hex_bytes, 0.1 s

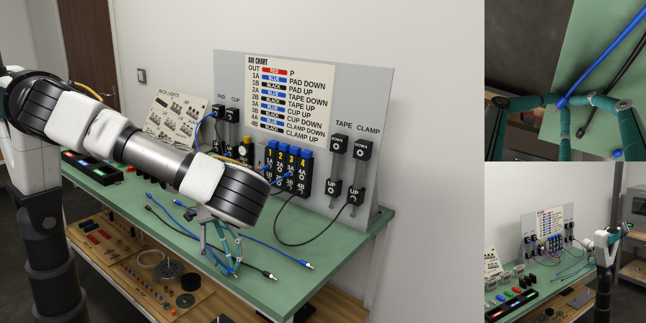R -23 654 804, 35 87 -34, 81 -9 58, 15, tips 0 -17 199, 9 8 198, -11 6 200. Base. Camera 668, 1 38 92, 100 -1 0

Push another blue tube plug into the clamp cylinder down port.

800800800800800800FFF8008807CD7737B37C08917A57B7800800800
